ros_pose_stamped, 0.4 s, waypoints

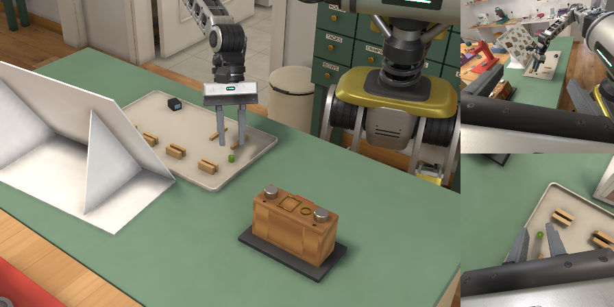R 360 -300 62, 44 21 -87, 43 -90 0, 30. L 268 106 363, 9 -96 -26, -92 1 -38, 110. Base. Camera 1322 32 734, -78 -27 -57, -33 94 0
right_pose: {position: {x: 0.3601, y: -0.2996, z: 0.0624}, orientation: {x: -0.945, y: -0.212, z: -0.244, w: 0.056}}
right_gripper: {position: 0.0300}
left_pose: {position: {x: 0.2676, y: 0.1057, z: 0.3635}, orientation: {x: 0.467, y: -0.640, z: 0.526, w: 0.310}}
left_gripper: {position: 0.1100}
base: {forward: 0.0000, left: 0.0000, turn_left: 0.000}

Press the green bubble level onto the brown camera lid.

right_pose: {position: {x: 0.3576, y: -0.3022, z: 0.0543}, orientation: {x: -0.945, y: -0.214, z: -0.243, w: 0.056}}
left_pose: {position: {x: 0.2679, y: 0.1058, z: 0.3633}, orientation: {x: 0.467, y: -0.640, z: 0.526, w: 0.310}}
base: {forward: 0.0001, left: 0.0000, turn_left: 0.000}
